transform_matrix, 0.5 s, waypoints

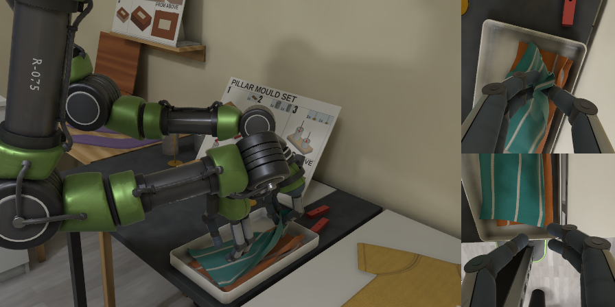R 329 -220 903, 9 9 -99, 10 -99 -8, 24, tips 0 -21 145, 12 20 147, -12 20 146. L 525 -177 881, 21 15 -97, 25 -96 -10, 0, tips 0 9 147, 12 -6 148, -12 -5 148. Base. Camera -129 -767 1394, 59 71 -39, 78 -63 5
right matrix: 0.990 0.104 0.091 0.329 0.095 -0.991 0.093 -0.220 0.100 -0.084 -0.992 0.903; gripper: 0.024; thumb: 0.000 -0.021 0.145; index: 0.012 0.020 0.147; middle: -0.012 0.020 0.146
left matrix: 0.944 0.254 0.210 0.525 0.226 -0.962 0.152 -0.177 0.240 -0.097 -0.966 0.881; gripper: 0.000; thumb: 0.000 0.009 0.147; index: 0.012 -0.006 0.148; middle: -0.012 -0.005 0.148
base: 0.000 0.000 0.000

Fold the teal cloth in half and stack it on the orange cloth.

right matrix: 0.990 0.104 0.091 0.329 0.095 -0.991 0.093 -0.220 0.100 -0.083 -0.992 0.903; thumb: 0.000 -0.022 0.145
left matrix: 0.933 0.279 0.227 0.522 0.247 -0.956 0.158 -0.173 0.261 -0.091 -0.961 0.886; thumb: 0.000 -0.010 0.137; index: 0.012 0.008 0.141; middle: -0.012 0.010 0.140
